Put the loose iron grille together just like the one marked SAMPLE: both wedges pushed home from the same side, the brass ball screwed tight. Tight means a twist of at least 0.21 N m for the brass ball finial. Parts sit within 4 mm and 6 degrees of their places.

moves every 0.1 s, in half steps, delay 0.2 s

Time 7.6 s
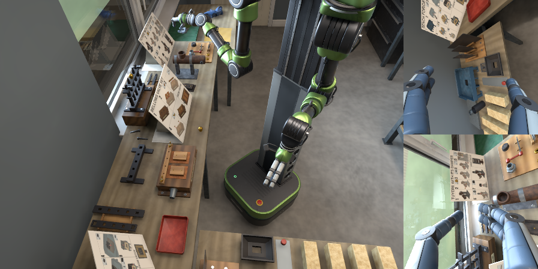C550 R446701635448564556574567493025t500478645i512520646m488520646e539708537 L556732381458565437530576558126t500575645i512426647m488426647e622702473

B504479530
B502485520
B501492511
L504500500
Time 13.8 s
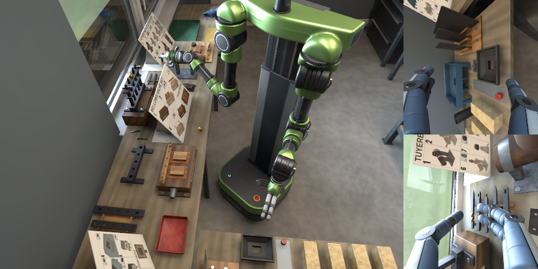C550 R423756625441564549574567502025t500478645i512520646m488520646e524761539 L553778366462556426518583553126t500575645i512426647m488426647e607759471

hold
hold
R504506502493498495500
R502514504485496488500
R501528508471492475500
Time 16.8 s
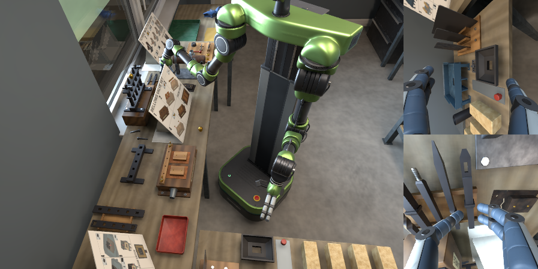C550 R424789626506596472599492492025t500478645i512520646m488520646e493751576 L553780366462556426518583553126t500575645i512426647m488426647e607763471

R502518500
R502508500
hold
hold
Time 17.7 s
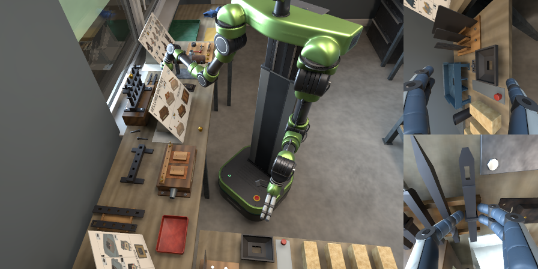C550 R424796626505596472599492491025t500479646i512520646m488520646e494751575 L553780366462556426518583553126t500575645i512426647m488426647e607763471

Rt500505500
R500498498t500505500i500495500m500495500
Rt500505500i500495500m500495500
Rt500499500i500495500m500498500
Rt500512495i500491497m500491497
Rt500524488i500482492m500482492
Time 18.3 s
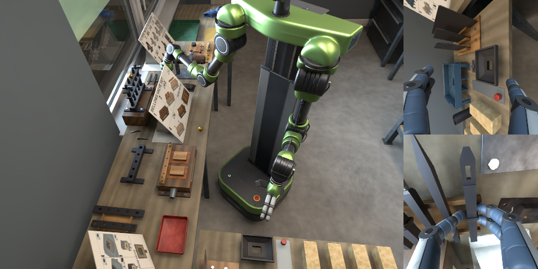C550 R424796626505596472599492491017t500483646i512516647m488517647e494751575 L553780366462556426518583553126t500575645i512426647m488426647e607763471

R500496500t500534480i500476487m500475487
R502490500t500532481
R502484502i500475488m500475488
R502476500
R502464500t500530483i500475488
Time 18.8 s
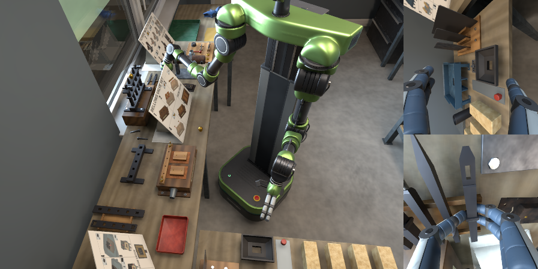C550 R424796626506596472599492492013t500485644i512515646m488515646e494751575 L553780366462556426518583553126t500575645i512426647m488426647e607763471

R502452500
R502444502
R504444500
R504454500
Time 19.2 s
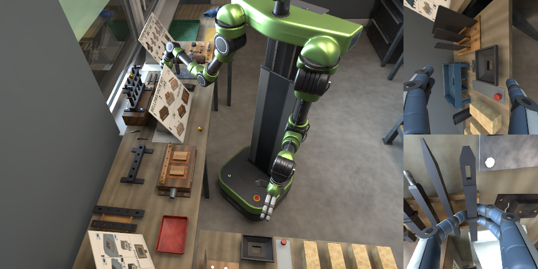C550 R424791626505596472599492491013t500485644i512515646m488515646e493751575 L553780366462556426518583553126t500575645i512426647m488426647e607763471

R504466500
R502480500
hold
hold
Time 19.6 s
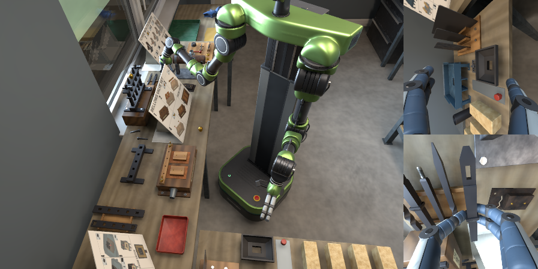C550 R424784626505596472599492491013t500485644i512515646m488515646e493750576 L553780366462556426518583553126t500575645i512426647m488426647e607763471

hold
R499480494500498502500
R494462487503496506500
R485430473507492511500
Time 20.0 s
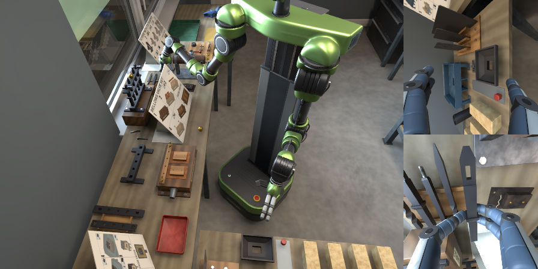C550 R424783626506596472599492492013t500485644i512515646m488515646e492750577 L553780366462556426518583553126t500575645i512426647m488426647e607763471

R478402462512490517500
R470378451515488523500
R468366443513486525500
R469362437513484527500
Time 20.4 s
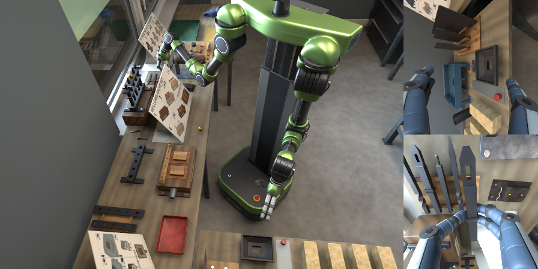C550 R420770621499597477600500496013t500485644i512515646m488515646e492750575 L553780366462556426518583553126t500575645i512426647m488426647e607763471

R472364431511482527500i500474487m500474487
R476368424511482529500
R479376416511482529500
R485390401511482529500
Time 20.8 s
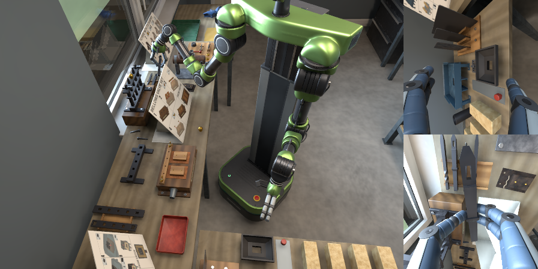C550 R414747610485598485599516506013t500485644i512515646m488515646e489750574 L553780366462556426518583553126t500575645i512426647m488426647e607763471

R492406386513480529500
R496430372515480527500
R497452364517482526500
R492478356523486524500
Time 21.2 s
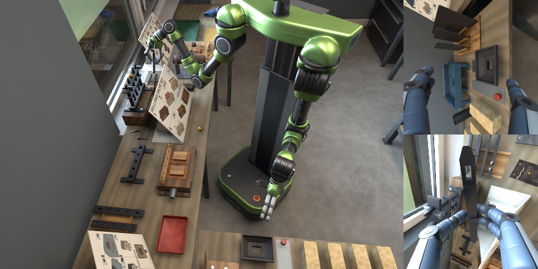C550 R411728592469595490593532519013t500485644i512515646m488515646e485750570 L553780366462556426518583553126t500575645i512426647m488426647e607763471

R486498353529488523500
R480512351532488521500
R478518352534484518500
R479516349536480518500
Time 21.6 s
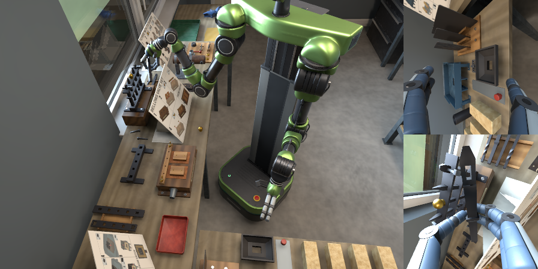C550 R408725567456590501585541533013t500485644i512515646m488515646e488755557 L553780366462556426518583553126t500575645i512426647m488426647e607763471

R483510349536474518500
R485502349534468520500
R487494348533466525500t500529484
R490488350528466531500
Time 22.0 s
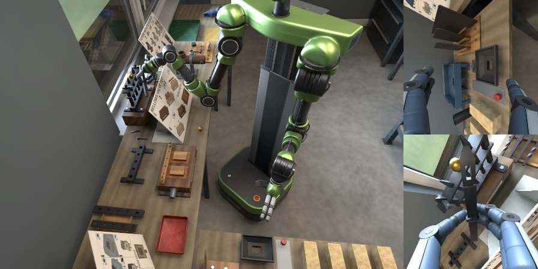C550 R404728541446583514575540553013t500485644i512515646m488515646e495760541 L553780366462556426518583553126t500575645i512426647m488426647e607763471

R496482350524466538500
R502476353523466544500
R510474352525468548500
R516476353527472547500
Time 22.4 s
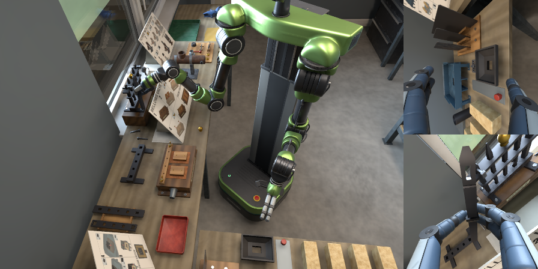C550 R401726514428568515554541573013t500485644i512515646m488515646e503762533 L553780366462556426518583553126t500575645i512426647m488426647e607763471

R520486353532474549500
R517508359534478549500
R514534368534482549500
R510568388531488545500
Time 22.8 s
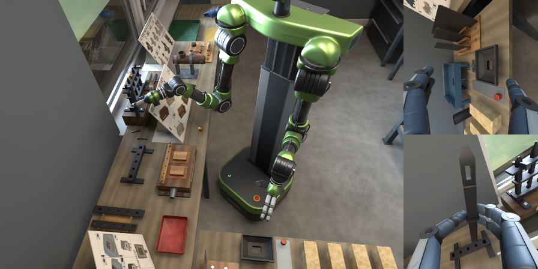C550 R403723488410542512529538588013t500485644i512515646m488515646e512763531 L553780366462556426518583553126t500575645i512426647m488426647e607763471

R508598413528492539500
R508622447529494523500
R510628477529494507500
R512622503527498489500
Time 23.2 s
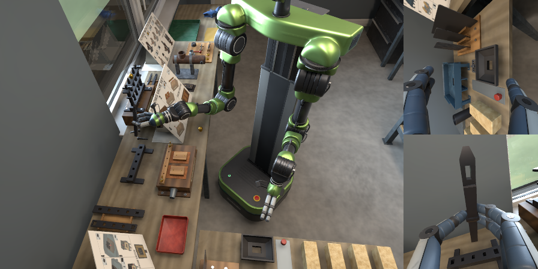C550 R404735468402515511515526595013t500485644i512515646m488515646e519764533 L553780366462556426518583554126t500575645i512426647m488426647e607763471

R514608519526502479500
R517592526521506474500
R519574526519510474500
R517554522514508478500
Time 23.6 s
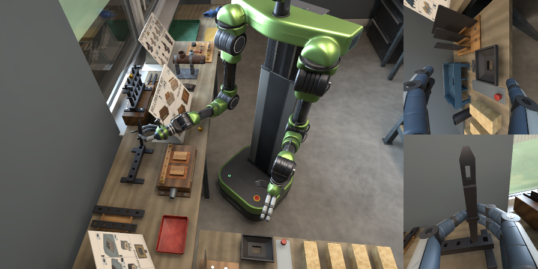C550 R406756468403518513515509598013t500485644i512515646m488515646e524764537 L553780366462556426518583553126t500575645i512426647m488426647e607763471

R512534515508506485500
R507516509
R505506506502502496500
hold
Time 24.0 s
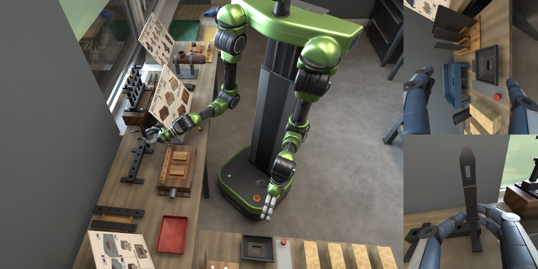C550 R409766472406528519520499598013t500485644i512515646m488515646e525764539 L553780366462556426518583554126t500575645i512426647m488426647e607763471

hold
Rt500529485i500473486m500473486
hold
hold
hold
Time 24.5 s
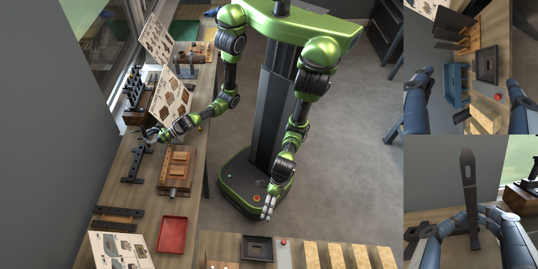C550 R409767472407529520520498598013t500485644i512515646m488515646e525764539 L553780366462556426518583553126t500575645i512426647m488426647e607763471

hold
R502496502
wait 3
R496496502
R488496503500502502500
R476496505
R464498506500502502500
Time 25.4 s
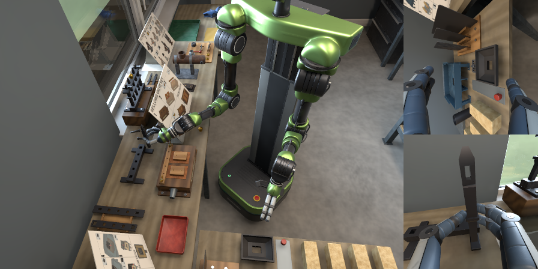C550 R409767472407529520520498598013t500485644i512514646m488515646e525764539 L553780366462556426518583553126t500575645i512426647m488426647e607763471

R454498507500502502500
R453498507500502502500
R456500507500502502500
R466504506
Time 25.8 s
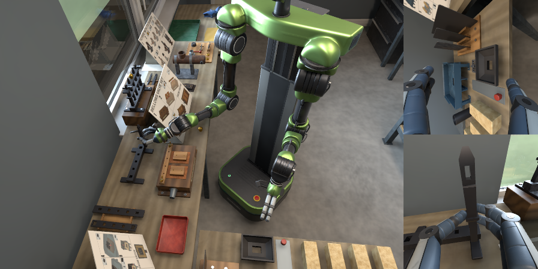C550 R403767473406528521522498598013t500485644i512514646m488515646e522764536 L553780366462556426518583554126t500575645i512426647m488426647e607763471

R478508504
R490510503500502500500
R498512502
R502512502
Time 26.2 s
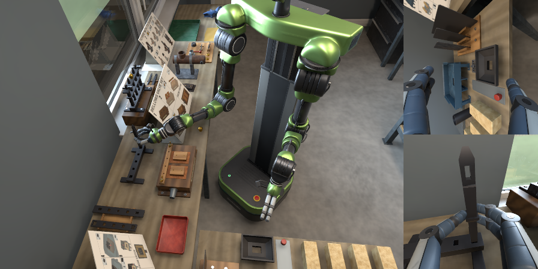C550 R396768474406528522523498597013t500485644i512514646m488515646e518764533 L553780366462556426518583553126t500575645i512426647m488426647e607763471

R502512500
R502510500
R502508502
R502504502
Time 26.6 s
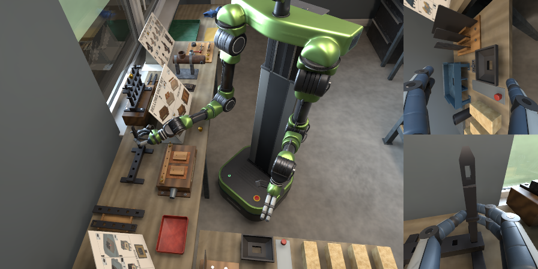C550 R395770474407528523523498597013t500485644i512514646m488515646e518764533 L553780366462556426518583553126t500575645i512426647m488426647e607763471

hold
hold
hold
R502502502
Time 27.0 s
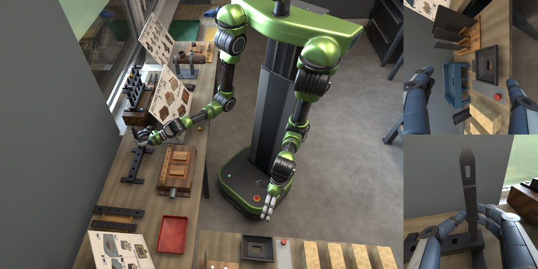C550 R395772474407528523523498597013t500485644i512514646m488515646e518764533 L553780366462556426518583553126t500575645i512426647m488426647e607763471

R502506502
R502514502
R502518502
R502518502
R502512500
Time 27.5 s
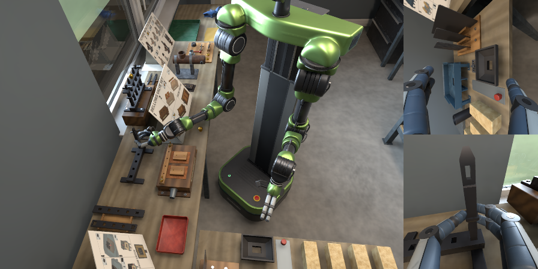C550 R395774474407528523523498597013t500485644i512514646m488515646e518764533 L553780366462556426518583553126t500575645i512426647m488426647e607763471

R502506500
Rt500528486
R502500502
hold
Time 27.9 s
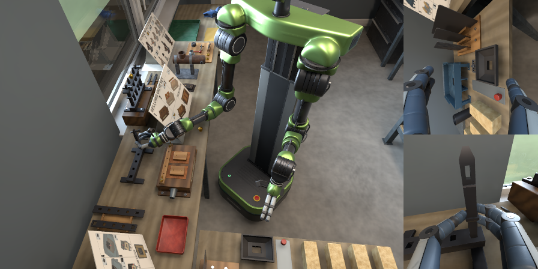C550 R395776474407527523523498597013t500485644i512514646m488515646e518764533 L553780366462556426518583553126t500575645i512426647m488426647e607763471

hold
R502500502t500515494i500486494m500486494
R504500502t500501500i500499500m500499500
Rt500499500i500501500m500501500
R506500501t500498500i500503500m500503500
R508500501t500497500i500503500m500503500
R514500498
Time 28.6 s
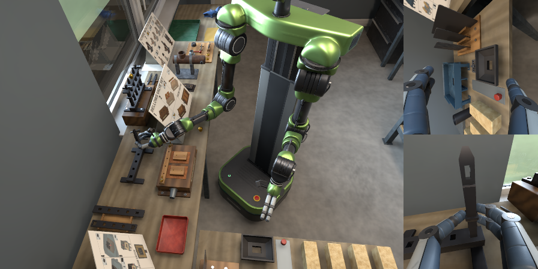C550 R396776474407528523523498597016t500483645i512516646m488516646e519764533 L553780366462556426518583553126t500575645i512426647m488426647e607763471

R528496497
R546492495i500502500m500501500
R559476491496502498500t500499500m500502500
R563454487493504495500
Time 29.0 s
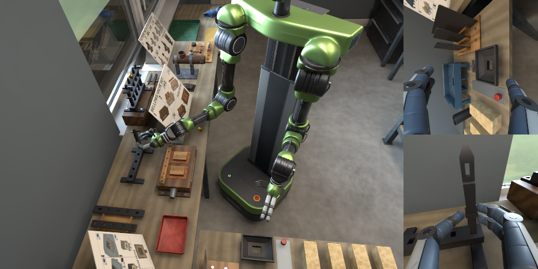C550 R398776474407528523523498597021t500480645i512518646m488519646e520764534 L553780366462556426518583553126t500575645i512426647m488426647e607763471

R551416484486508485500t500499500i500501500
R532382484481512478500t500499500
R511356491477512470500
R498348502476510466500
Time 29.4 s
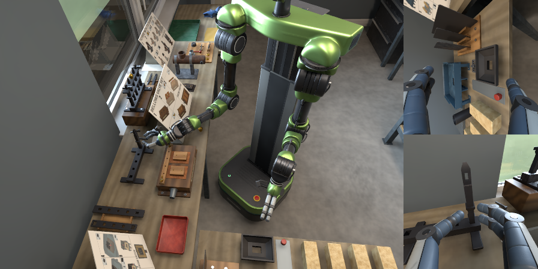C550 R408769472408532524525501597024t500479645i512520646m488520646e523764537 L553780366462556426518583553126t500575645i512426647m488426647e607763471

R485350526474508467500
R475360551470508469500 L502498502
R471384586469510475500
R472412614470516481500
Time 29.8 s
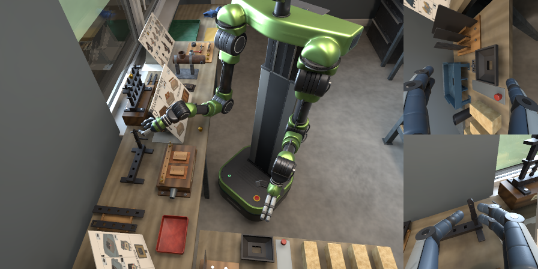C550 R409744471418552523533509594025t500479645i512520646m488520646e513763526 L553780366462556426518583554126t500575645i512426647m488426647e607763471

R479446637473522489500
R484472651475528495500
R491492656482534498500
R495504657486538500500
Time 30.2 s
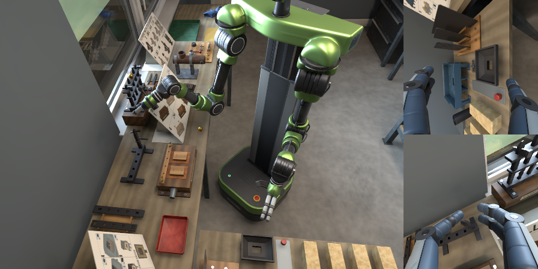C550 R404728489427566519542522588025t500478645i512520646m488520646e500760524 L553780366462556426518583553126t500575645i512426647m488426647e607763471

R499512657492540497500
R501512659495538492500
R505510658496532486500
R510506660496526482500
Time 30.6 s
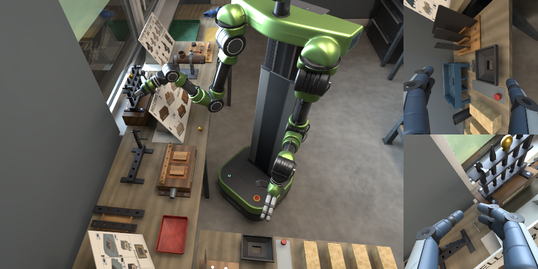C550 R402728517433569526560529575025t500479645i512520646m488520646e502761531 L553780366462556426518583553126t500575645i512426647m488426647e607763471

R516502659494518481500
R519498659494514481500
R523496658490510483500
R525498658488508485500
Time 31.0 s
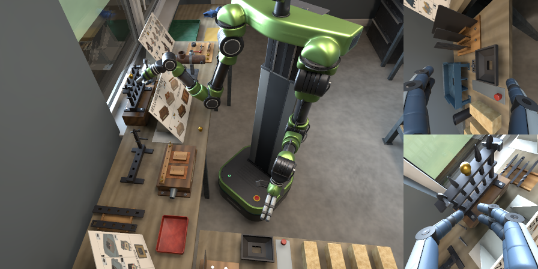C550 R403729545445576534574525563025t500479645i512520646m488520646e498761538 L553780366462556426518583553126t500575645i512426647m488426647e607763471

R526506660484506486500
R521514659482508484500
R515526657478510484500
R509540652474512483500
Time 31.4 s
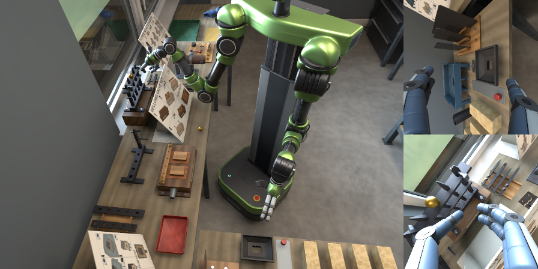C550 R407730573455584531579522557025t500479645i512520646m488520646e493758550 L553780366462556426518583553126t500575645i512426647m488426647e607763471

R504560642470518481500
R499578633466522480500
R491596618461530478500
R479608605459534478500
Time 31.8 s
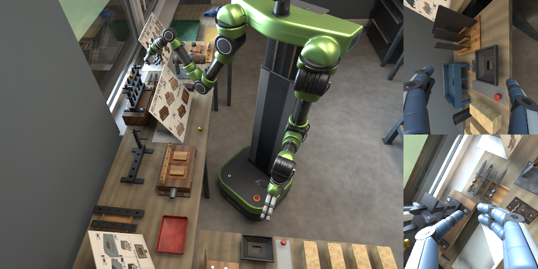C550 R408737600466592520585521548025t500479645i512520646m488520646e489754564 L553780366462556426518583553126t500575645i512426647m488426647e607763471

R469616586459538476500
R461620571459540476500
R460612553463538478500
R460602541468536479500
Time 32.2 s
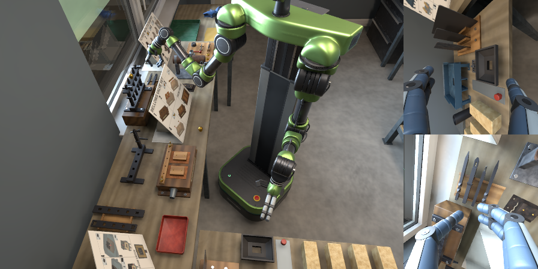C550 R405756619482598501595517526025t500479645i512520646m488520646e487749574 L553780366462556426518583553126t500575645i512426647m488426647e607763471

R463590530472534483500
R466580524476530485500
R476560517483522488500
R483540510489516493500
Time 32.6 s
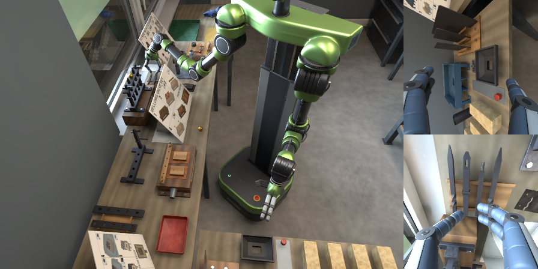C550 R398775627494598481600507501025t500479645i512520646m488520646e481742581 L553780366462556426518583553126t500575645i512426647m488426647e607763471

R490520505
R496508502498504500500
R500500500
hold
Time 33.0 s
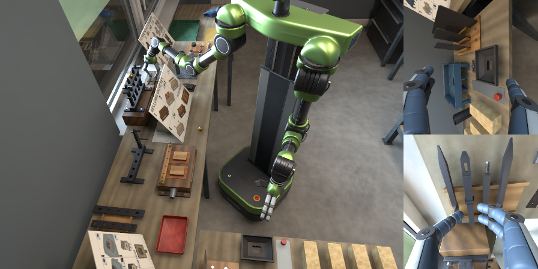C550 R395784630497596473599500489025t500479645i512520646m488520646e477737584 L553780366462556426518583553126t500575645i512426647m488426647e607763471

hold
hold
hold
R502498498
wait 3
R502506498
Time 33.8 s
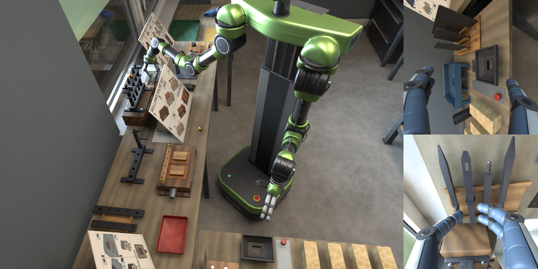C550 R394784630497596472599500489025t500479645i512520646m488520646e477737584 L553780366462556426518583553126t500575645i512426647m488426647e607763471

R502516498
R502534496
R502544496502500500500
R502548496
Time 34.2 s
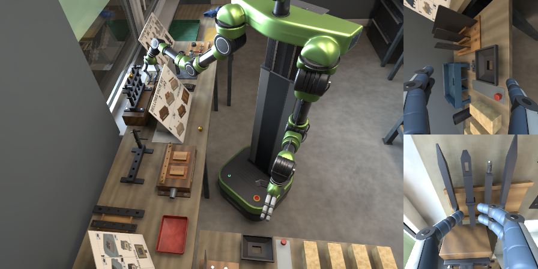C550 R394786629497596472599500489025t500479645i512520646m488520646e477737584 L553780366462556426518583553126t500575645i512426647m488426647e607763471

R502542498
R502530500
R502518500500500500500
hold
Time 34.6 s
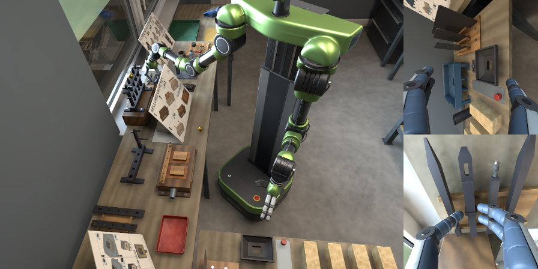C550 R394794629497596473599500489025t500479645i512520646m488520646e477738583 L553780366462556426518583553126t500575645i512426647m488426647e607763471

hold
hold
R502506500t500503500i500498500m500496500
R502508502t500504500i500497500
Rt500504500i500497500m500495500
